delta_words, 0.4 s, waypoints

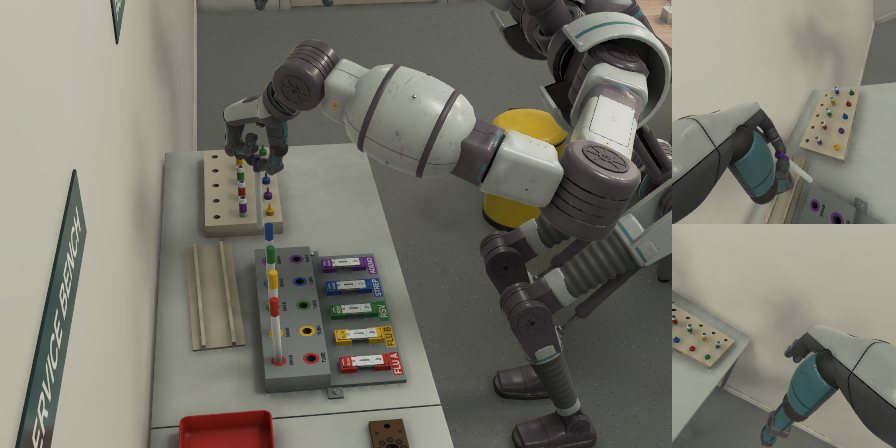R -81 731 1902, 0 100 0, -99 0 -11, 119, tips 21 -14 152, 30 130 154, 6 130 155. L -128 816 1355, -5 100 3, 82 5 -57, 2, tips 24 -41 133, 27 -70 136, 9 -56 81. Camera 1014, 1 57 82, 100 -1 0

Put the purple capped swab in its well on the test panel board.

R right 0 tipaway 0t500500500 L right 18 down 29 near 43 tipaway 0 close 2t500497499i500503499m500500500
